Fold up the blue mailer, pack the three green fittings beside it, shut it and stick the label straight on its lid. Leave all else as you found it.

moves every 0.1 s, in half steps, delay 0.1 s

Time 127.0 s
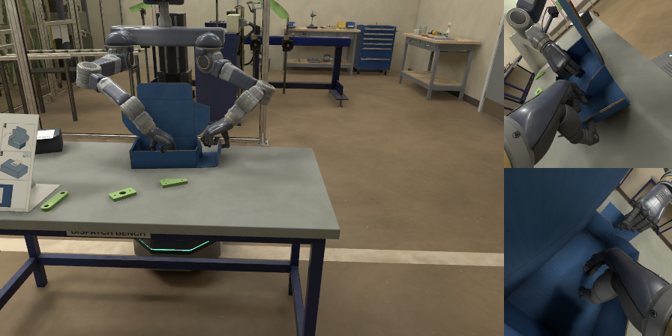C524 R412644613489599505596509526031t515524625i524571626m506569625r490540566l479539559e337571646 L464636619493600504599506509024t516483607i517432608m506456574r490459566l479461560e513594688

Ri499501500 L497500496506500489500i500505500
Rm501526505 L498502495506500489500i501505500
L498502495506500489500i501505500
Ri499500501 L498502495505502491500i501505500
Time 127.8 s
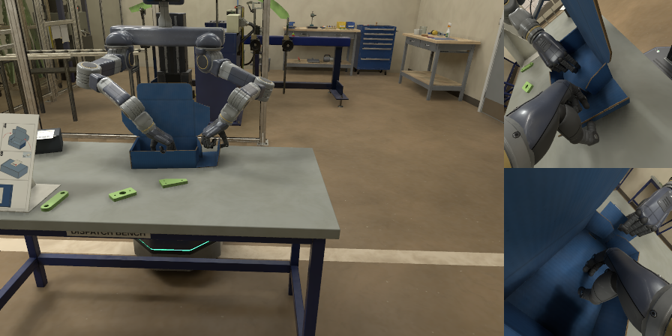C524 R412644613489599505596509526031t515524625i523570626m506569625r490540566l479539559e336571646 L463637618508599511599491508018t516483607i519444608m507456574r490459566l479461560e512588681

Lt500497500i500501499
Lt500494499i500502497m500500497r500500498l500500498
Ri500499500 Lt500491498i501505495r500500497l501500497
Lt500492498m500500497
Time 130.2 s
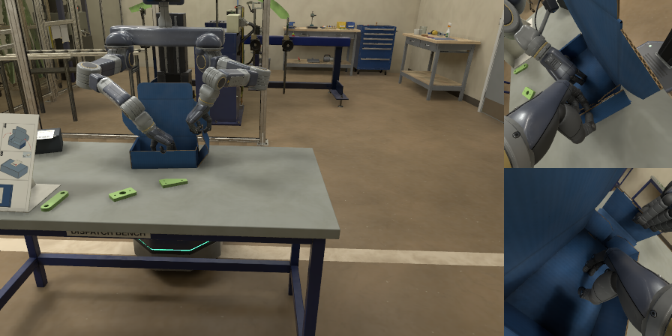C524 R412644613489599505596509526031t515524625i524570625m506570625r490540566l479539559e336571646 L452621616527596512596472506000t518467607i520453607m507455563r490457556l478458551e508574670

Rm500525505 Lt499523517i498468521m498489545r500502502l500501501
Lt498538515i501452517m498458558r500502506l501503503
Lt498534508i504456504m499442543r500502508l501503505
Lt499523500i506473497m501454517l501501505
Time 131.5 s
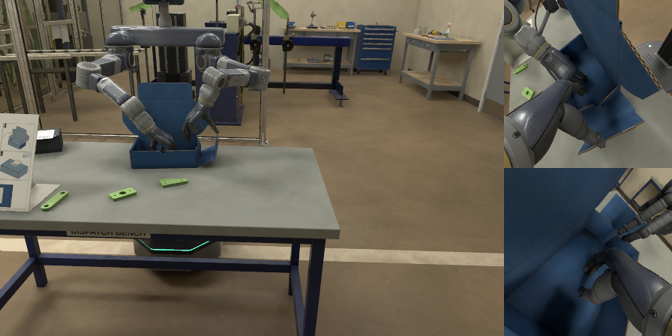C524 R412644613489599505596509526031t515524625i523570625m506570624r490540566l479539559e336571646 L452620616527596512596472506096t515509624i524398625m506396625r490460566l479461560e508574670

L509458500t500488500m500512500
L512460499502500501500t500487500i500507499m500512500
L517464498500500504500t500487500i500510500m500512500e508478506
L526474498497500510500t500489500i500511500m500512500
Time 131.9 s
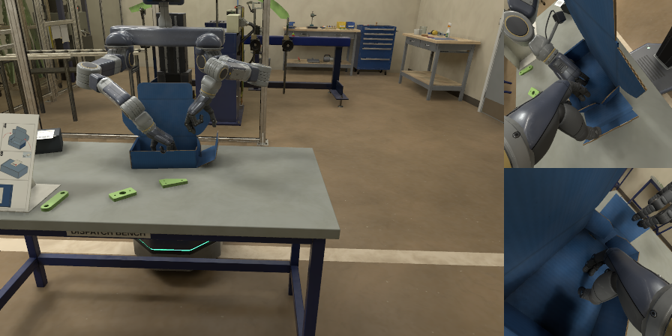C524 R412644613489599505596509526031t515524625i524570625m506570624r490540566l479539559e336571646 L454612617526596513596473506064t515490625i524410626m506412625r490460566l478461560e508570670

L538488497495498518500t500491500i500511500m500512500
Rm501522506 L547498498493498526500t500491500i500511500m500512500
L549502497492500528500t500498500i500512500m500505500
Ri499500500 L549502497491500525500t500497500i500506500m500505500
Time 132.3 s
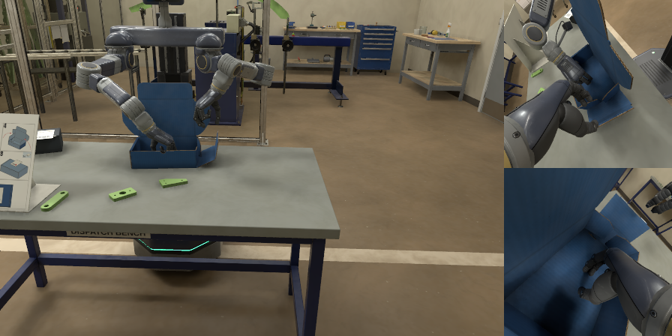C524 R412644613489599505596509526031t515524625i524570625m506570624r490540566l479539559e336571646 L461608616514599509599486508037t515478625i524425626m506428625r490460566l478461560e513572676

L548500496491498525500t500499500i500501500m500501500
L548502496493498526500t501493498i500502499m500504499r500500499l500500499e512528533
Rm500522505 L545504497493500526500t500498500m500501500r499500500l501500500e508524527
L540510496492500523500t500494499i500505499m500503499r500500499l501500499e503528520
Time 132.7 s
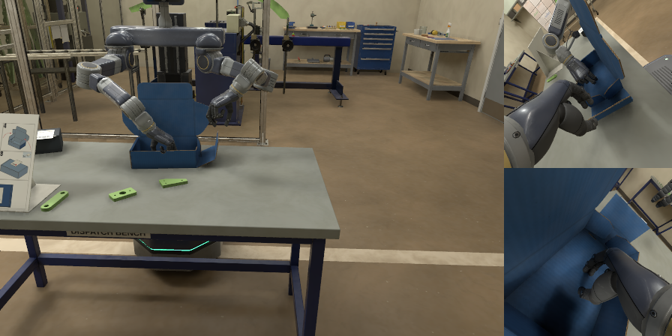C524 R413644613489599504596509526031t515524625i523569625m506570624r490540566l479539559e336571646 L471608615494600502599506509028t515474624i524431626m506432625r490460566l478461560e516580684

L530524498497498519500t500502500i500501500m501500500r500500501l501500500e499530515
L521534500499500515500t500502500e496528512
Ri500501501 L512540499498500512500i500498501m500499501l500500501e495528509
Rm500521506 L510544498498500512500e494528508
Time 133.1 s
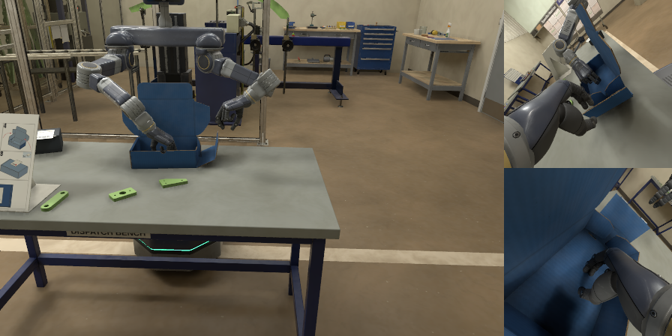C524 R413644613489599504596509526031t515524625i523569625m506570624r490540566l479539559e336571646 L478613615479598499597521509024t515473624i524434625m507433625r490460566l479461559e516586687

Ri501501501 L512546499501500512500
L511546501501500512500
L509546500499500511500
L510544498499500511500
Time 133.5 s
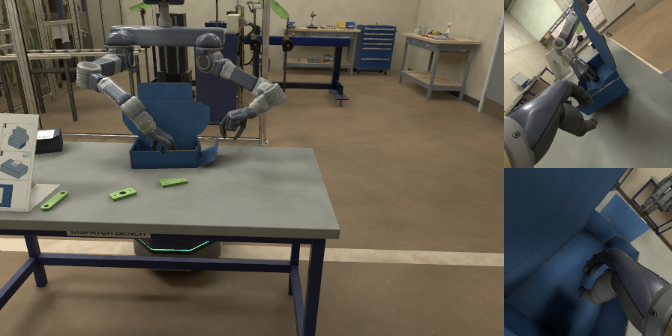C524 R413644613489599505596509526031t515524625i523569625m506570624r490540566l479539559e336571646 L480622615470595498595531508026t515474624i524432626m506433626r490460567l479461560e514592689

Ri501502500 L510544498498500512500r500500499
L509536500499500511500
hold
L500504500
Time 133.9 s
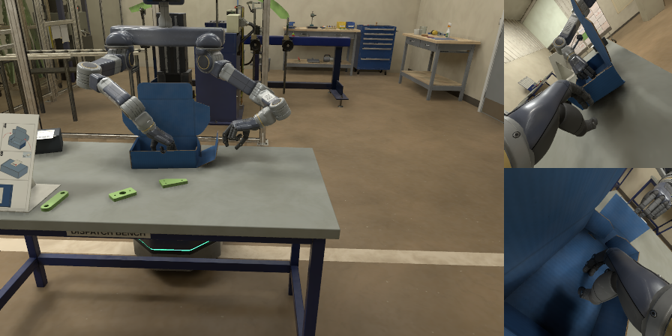C524 R413644613489599505596509526031t515524625i524569625m506569624r490540566l479539559e336571646 L482631615461592497592539508026t515474624i524432626m506433626r490460566l479461560e512597689

hold
Rm500520506
Ri501502501 L490506497
L475518496e497506501
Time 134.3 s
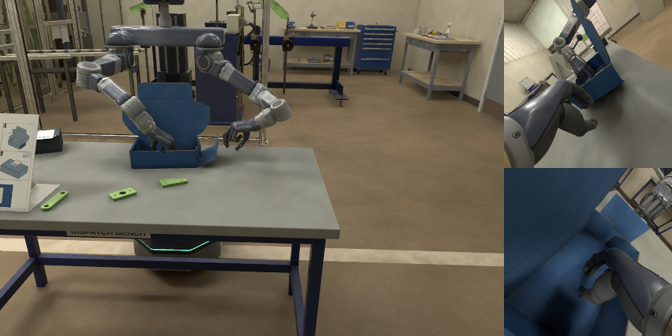C524 R413644613489599504596509526031t515524625i524569625m506569624r490540566l479539559e336571646 L482631615461592497592539508026t515474624i524432626m506433626r490460566l479461560e512597689

Ri500503501 L462520496
L457510495
L457498495
L457484495
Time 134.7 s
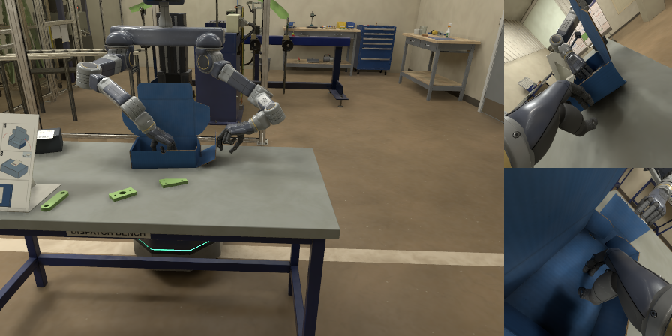C524 R413644613489599504596509526030t515524625i524569625m506569624r490540566l479539559e336571646 L475634615461592497592539508026t515474624i524432626m506433626r490460566l479461560e511600689

L457476495
Ri501504501 L455476494
L454480496m501498500e500498496
L453486495e498498495
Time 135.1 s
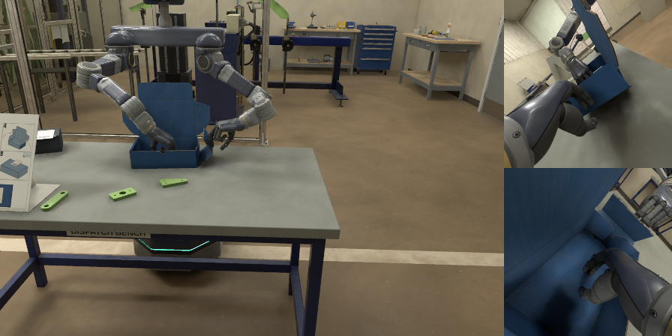C524 R413644613489599504596509526031t515524625i524569625m506569624r490540566l479539559e337571646 L466630614461592497592539508026t515474624i524433626m506434625r490460566l479461560e510601689

L450492496i500498500e495502493
L448496495m500499500
L450498496i500496500
L453502495i501496501
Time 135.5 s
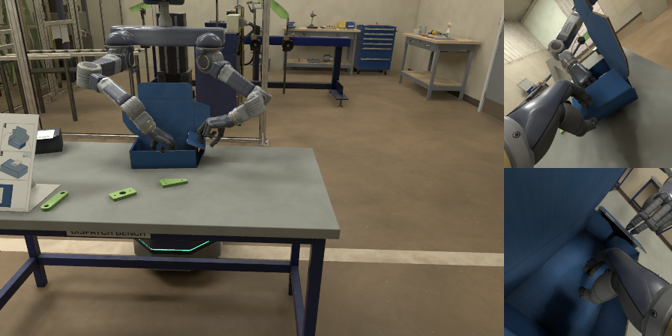C524 R413644613489599504596509526031t515524625i524569625m506569624r490540566l479539559e337571646 L456627613461592497592539508025t515474624i523435625m507433625r490460566l479461560e509601687

L457504495
Ri500505501m499519506 L460506495i500501500
L470512497
L483524498m499498502e496506498
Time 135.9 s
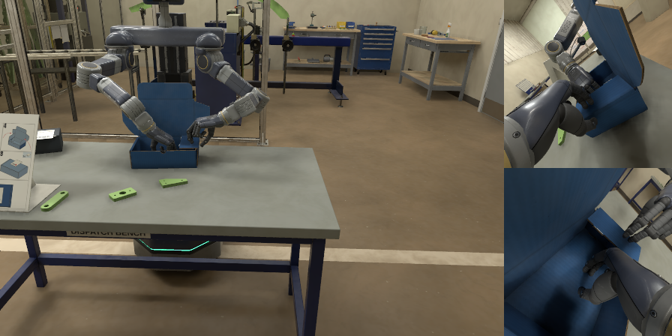C524 R413644613489599505596509526031t515524625i524569625m506570624r490540566l479539559e337571646 L446627612461592497592539508027t515474624i524431626m507433624r490460566l479461560e507602685

Ri501505501m500519506 L496534498
L501540498t500497500i500501500m499500500l500500499
L500534500t501493499i500503499m500504498r500500498l500499498
L500520500r500500497l501500497
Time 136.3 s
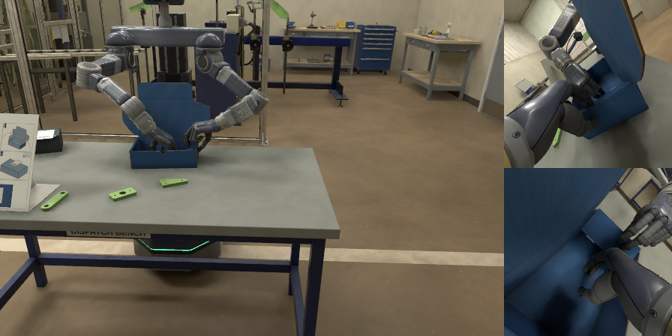C524 R412644613489599504596509526031t515524625i523569625m506570624r490540566l479539559e336571646 L444633612461592497592539508028t515474624i524432625m506431626r490460566l479461560e505604685

Lr500500497l501500497
Lt500495499i499503500r500500497
Ri501506501 Lt500494499m500502500r500500497l500500498
hold
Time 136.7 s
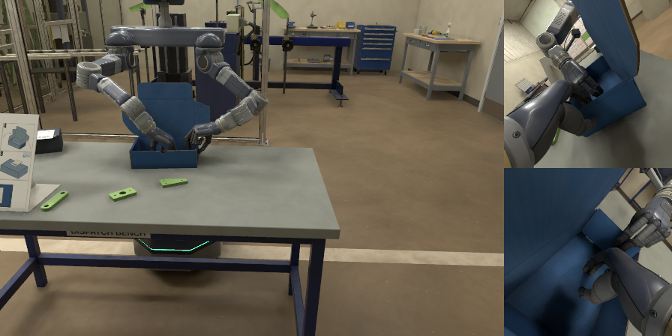C524 R413644613489599504596509526031t515524625i524569625m506570624r490540566l479539559e336571646 L445634612461592497592539508023t515472624i524434625m506433624r490460562l479461556e505605686

Lr500500497l500499498
Rm500518506 Lt501497500i500501500m500501500l501499498
Lr500499499l500499499
L498508499t501489497i500506498m500504498r500498500
